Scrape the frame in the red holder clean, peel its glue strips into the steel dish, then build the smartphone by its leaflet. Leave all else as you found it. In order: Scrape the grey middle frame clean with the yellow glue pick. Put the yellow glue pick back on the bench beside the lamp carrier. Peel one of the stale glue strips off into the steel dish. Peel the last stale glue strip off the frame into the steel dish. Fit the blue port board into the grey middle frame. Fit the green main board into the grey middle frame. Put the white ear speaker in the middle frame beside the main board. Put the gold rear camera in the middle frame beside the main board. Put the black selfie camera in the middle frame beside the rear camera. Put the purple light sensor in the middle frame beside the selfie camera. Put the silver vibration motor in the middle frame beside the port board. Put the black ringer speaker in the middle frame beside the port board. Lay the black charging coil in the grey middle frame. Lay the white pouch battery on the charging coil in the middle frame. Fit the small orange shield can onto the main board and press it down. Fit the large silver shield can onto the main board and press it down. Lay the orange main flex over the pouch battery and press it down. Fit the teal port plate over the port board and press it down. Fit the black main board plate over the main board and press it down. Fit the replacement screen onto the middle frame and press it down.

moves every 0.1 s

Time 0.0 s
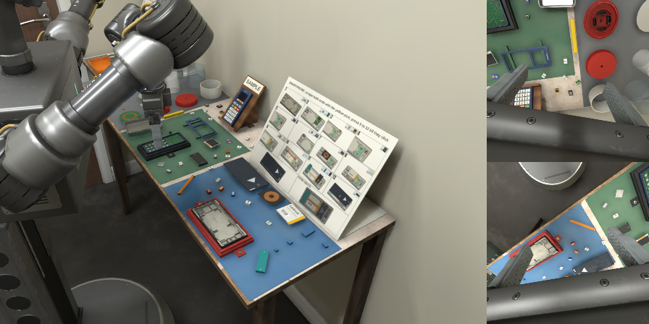C536 R443645480500600500481500598110e470558426 L442653597500600500480500598110e383576608

hold
R500498500 L500498500
R500492500e500492500 L500492500e500492500
R500484500e500484500 L500484500e500484500
R500476500e500477500 L500476499e500477500
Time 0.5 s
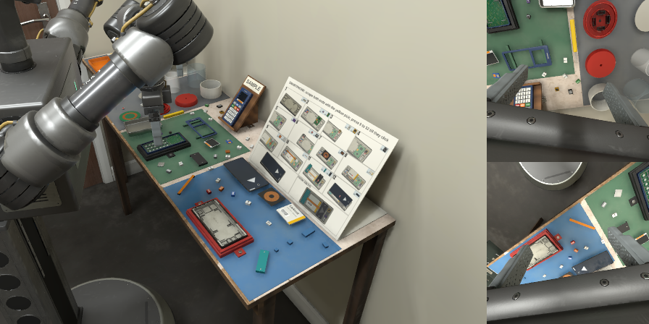C536 R443642480500600500481500598110e470555426 L442650598500600500480500598110e383573608

R499471499e499473498 L499471499e500474499
R500471499e499473498 L500470499e500474499
R500474499e499475499 L500474500e500476500
R500478500e500477500 L500477500e500477500
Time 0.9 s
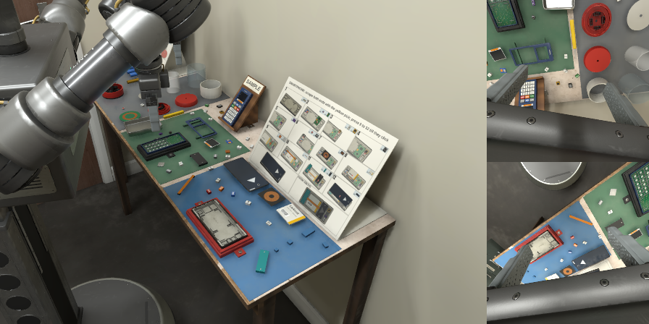C536 R443631480500600500481500598110e470545426 L442639597500600500480500598110e383563608

R500477500e500477500 L500477500e500477500
R500478500e500478501 L500478500e500477500
R500477499e500478500 L500477499e500477500
R500479499e500478500 L500478499e500478500
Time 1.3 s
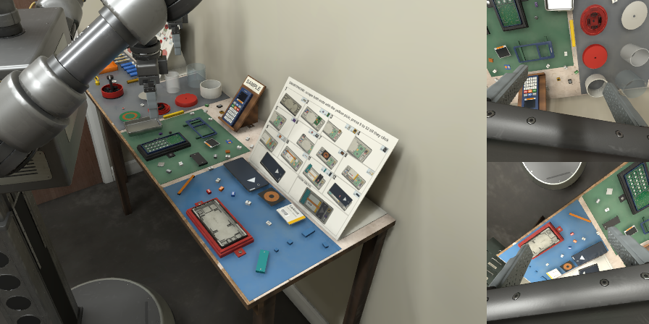C536 R443623480500600500481500598110e470536426 L442630597500600500480500598110e383555608

R500480500e501479501 L500479500e500479500
R500485500e502482503 L500485500e501481501
R500491500 L500492500
hold
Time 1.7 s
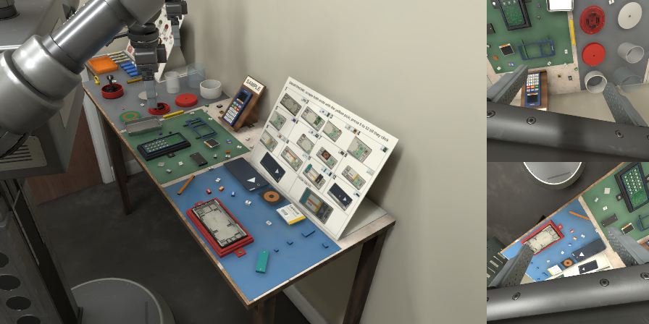C536 R443616480500600500481500598110e470529426 L442624597500600500480500598110e383547608

hold
hold
hold
B500500499
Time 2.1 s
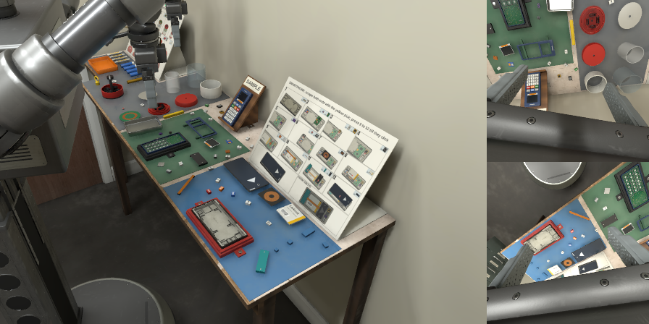C536 R443616480500600500481500598110e470529426 L442624597500600500480500598110e383548608

L500499500 B500500491
B500500474
L502499499 B500500455
L503499497 B500500443
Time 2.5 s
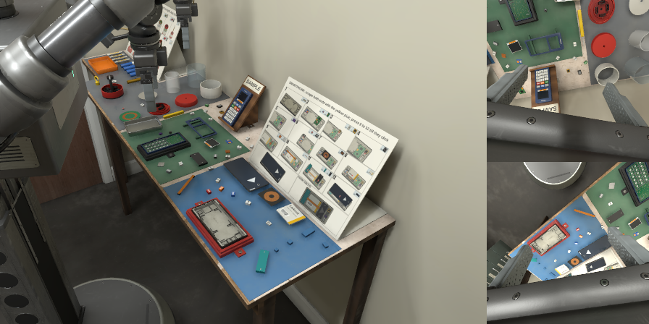C536 R445616474500600500489500599110e468529420 L455624591500600500489500599110e393548607

R502500497 B500500439
B500500444
B500500458
B500500477
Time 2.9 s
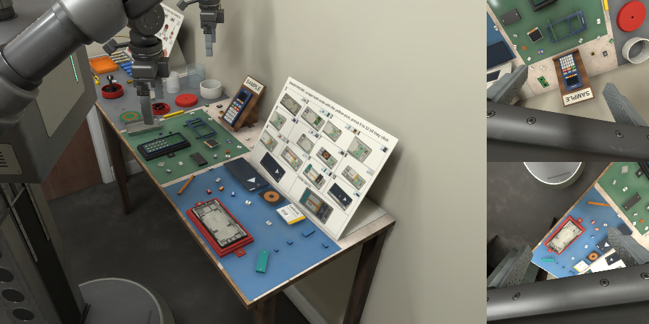C536 R448616461500600500504500600110e462529404 L474624576500600500504500600110e418547601

L498500503
L498500503
hold
R500500500
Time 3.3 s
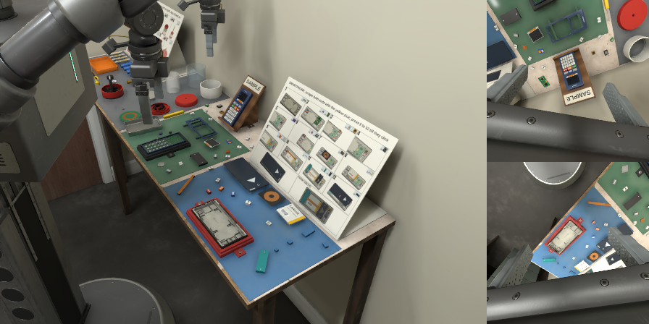C536 R448616462500600500504500600110e461529403 L474624576500600500504500600110e419547600

hold
L500500499
hold
hold
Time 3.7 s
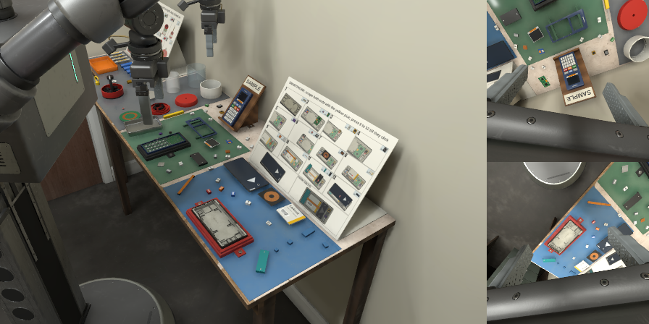C536 R448616462500600500504500600110e461529403 L474624576500600500504500600110e419548600

hold
hold
R500502499 L500501499
R500511496500501500500 L500510497
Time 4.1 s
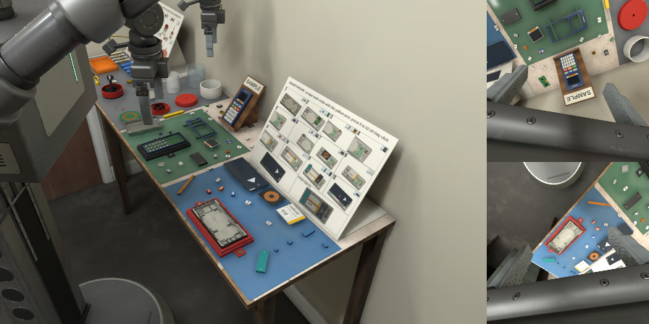C536 R448617462500600500504500600110e461530403 L474624576500600500504500600110e419548600

R501522492500502500500 L500522495500501500500
R503537486500503500500 L500537493
R504549482500504500500 L500547491500502500500
R504556480500505500500 L500553489e513531505
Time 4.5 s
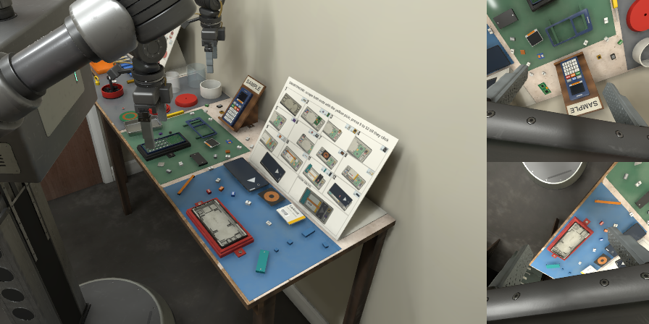C536 R448629457500600500508500600110e467538402 L474637574500600500505500600110e422553601

R504557480500505500500 L500554488500502500500e515534504
R504557479500505500500 L499555487e515535503
R504556478500505500500 L499551483500502499500e517532499
R508549470500508500500 L498534468500505499500e522519493
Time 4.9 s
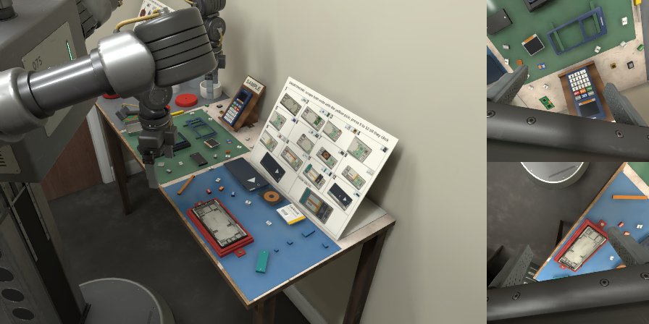C536 R450654448500600500516500599110e474556400 L474660568499600500508500600110e429566602

R513537461500510500500 L498515453500507499500
R518521451501513500500 L498502443500508500500
R522509444501514500500 L497499441500508500500
R524501443500515500500e496497435 L497494443499509500500
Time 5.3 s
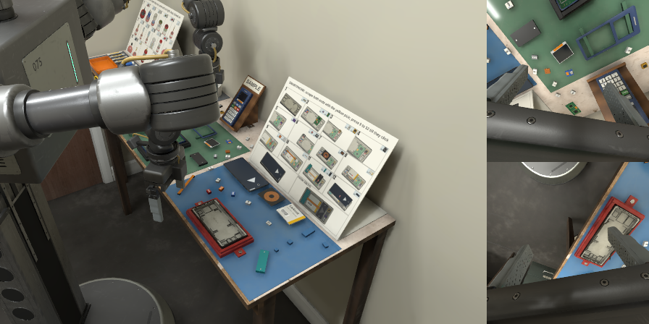C536 R458662429500600501532499595110e477565382 L473662547500600501518499598110e442566594

R524499444499515500500 L497491448499508500500
R522499444499514499500 L498487459499506500500
R519500443500514499500 L498487472500504500500
R516500440500514500500 L499490485
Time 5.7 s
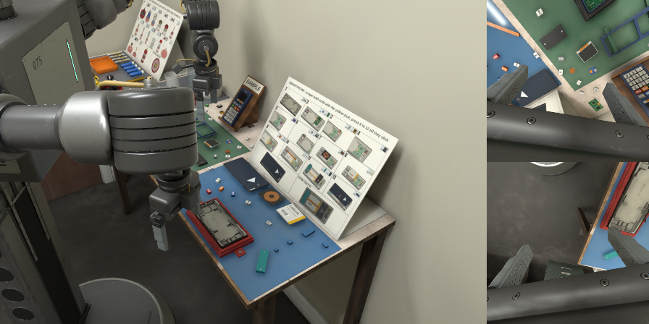C536 R466662407500600500550499587110e472564357 L472657532500600500526499597110e453561584

R512499440500514500500e473499439
R507499440500513500500e468498441
R503496440500514500500e464497443 Le499497499
R497492441499514500500
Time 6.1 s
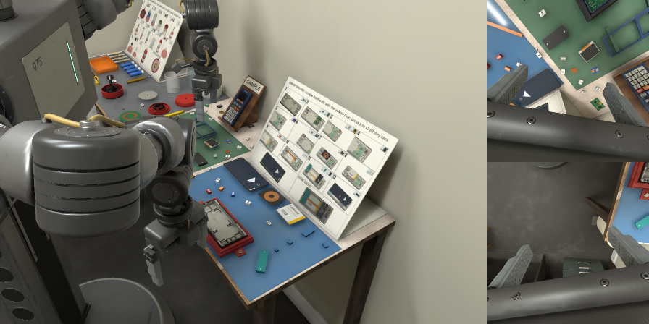C536 R468661384500600501565500576110e460564333 L472657532500600500526500597110e454560582

R494488443499514500500
R493489454500511500500
R494490467500508500500
R497494483
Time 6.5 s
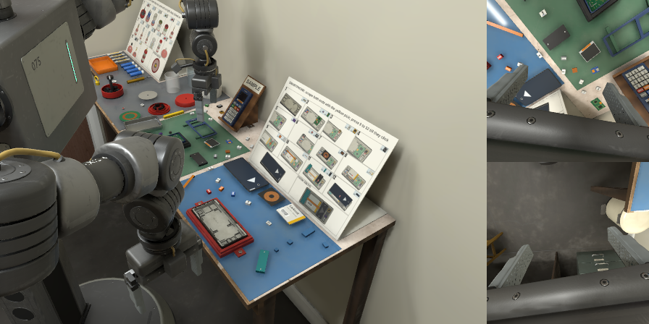C536 R466657368500600501574499567110e445563317 L472656531500600500526500597110e454560582

R499497494499502500500
hold
hold
hold
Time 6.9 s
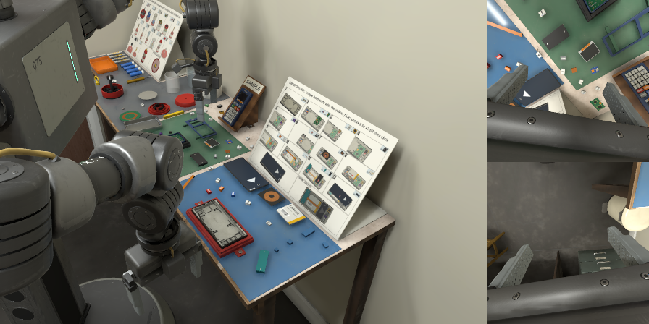C536 R466657367500600500576500565110e443563316 L472657532500600500526500597110e454560582

B500500495
B500500482
B500500469
R499501499 L501499498 B500500466
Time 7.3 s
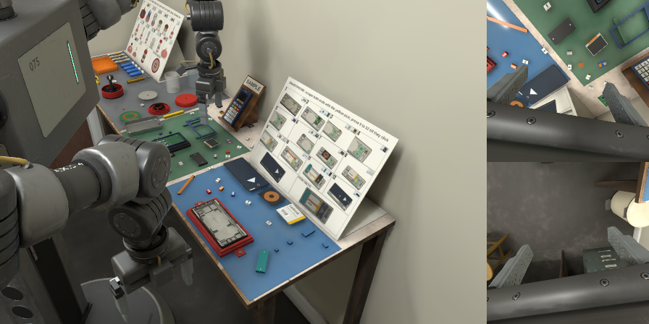C536 R460657361500600500579500561110e437562313 L476657526500600500532500595110e460560578

R499501498 B500500477
hold
R501499502 L499501503
hold
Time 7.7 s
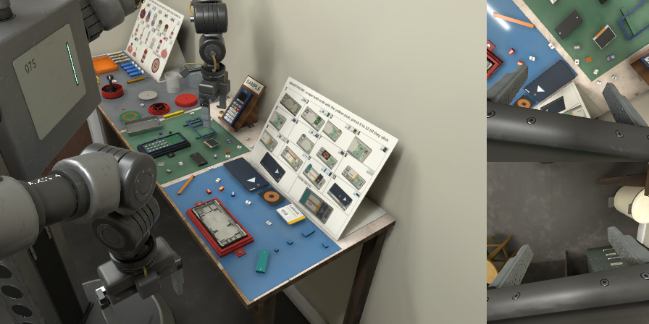C536 R458657358500600500581500559110e431563310 L478657522500600500534500594110e465560574

hold
hold
hold
hold
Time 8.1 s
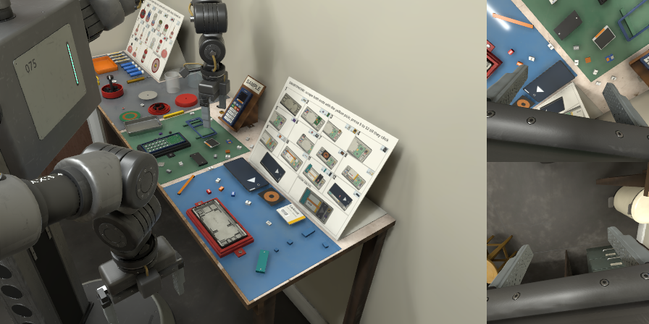C536 R458657358500600500581500559110e431563310 L478657522500600500534500594110e465560575

hold
L500501502500501500495
L498503509499507500500
L496507517499514501486
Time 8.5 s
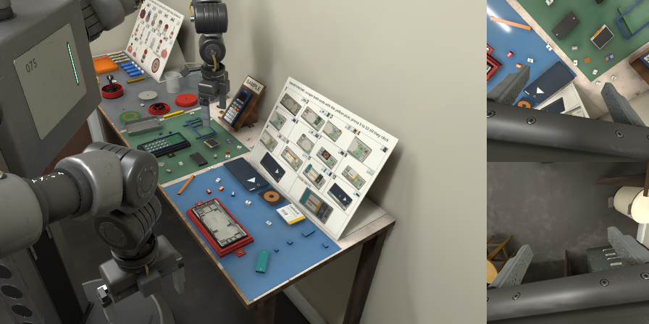C536 R458657358500600500581500559110e431563310 L478657524500600500540500592098e464560576

L493511529498523501500
L490514537498530501491
L486516543498534501500
L482516544498535502491e461524535
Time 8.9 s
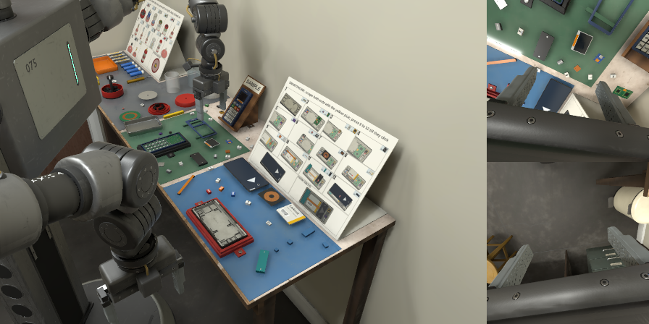C536 R458657359500600500581500559110e431563310 L475662536498600498568503573087e454566588

L478516543498536502500
L476516542499536502491
L474516541499536502500
L473516541500536503490
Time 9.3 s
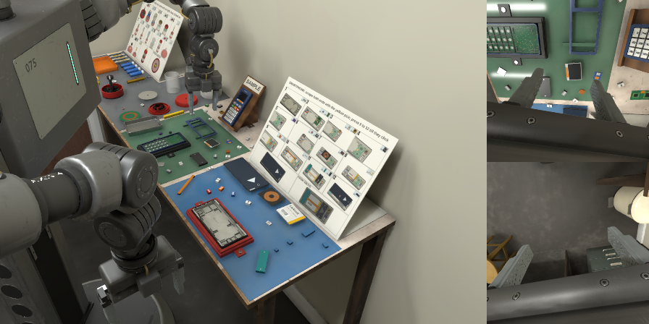C536 R458657359500600500581500559110e431563310 L465669555493600497596507528062e438575599

L472517541500536503500
L472517540500536503491
L471516539500536503500
L471516539501536502491
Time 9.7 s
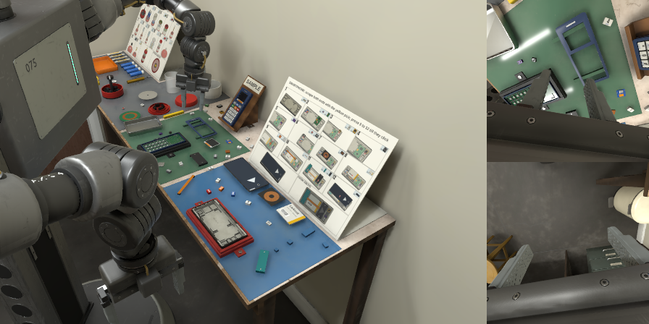C536 R458657359500600500581500559110e431563310 L455675568489599501599511487050e423581606

L471516538501536502500
L472516537502535502491
L473516538502536503500
L475517539502536502491e469504505
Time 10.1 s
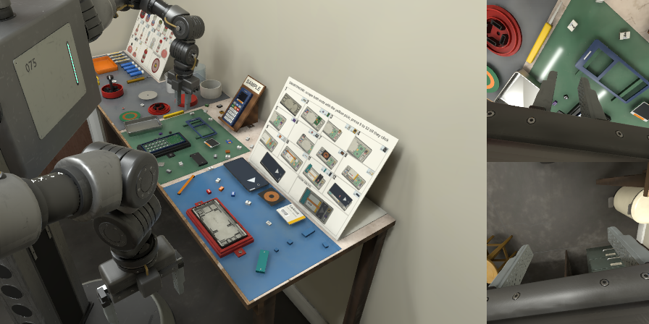C536 R458657359500600500581500559110e431563310 L443682585488599509578515439025e409586609

L477517539502535502500e470500504
L479517537503533501500e474495503
L486519526502523501500
L493520514501511500500
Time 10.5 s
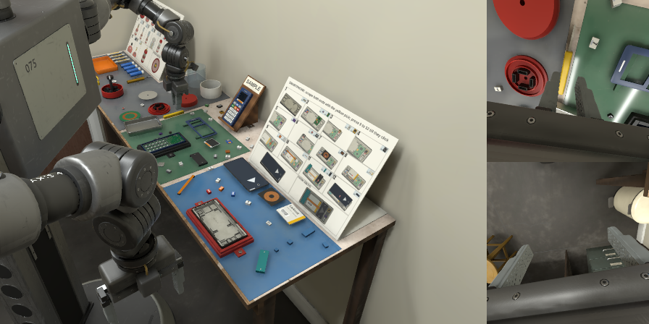C536 R458657359500600500581500559110e431563310 L436689598491598515550518415023e399585610

L499515504
hold
hold
hold
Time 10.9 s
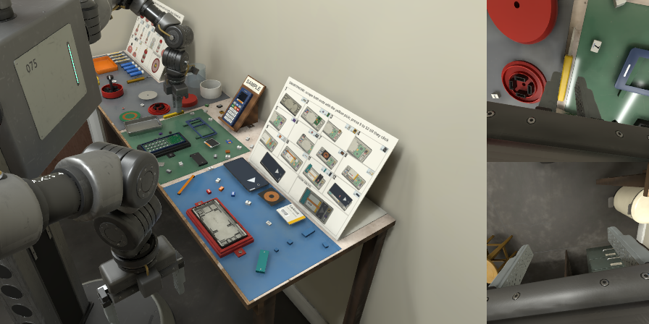C536 R458657359500600500581500559110e431563310 L436692598491598515549518415023e401585610

hold
hold
L503501504496499498497
L505501507491497495495
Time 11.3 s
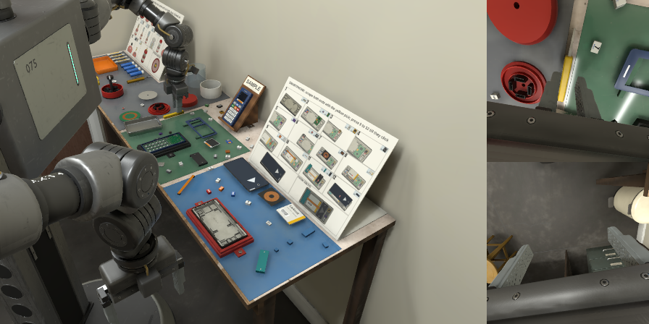C536 R458657359500600500581500559110e431563310 L437692599492599512550514415023e400585610

L506503509489496493500
L506505509490497493500
L504509506493498495500
L502511503
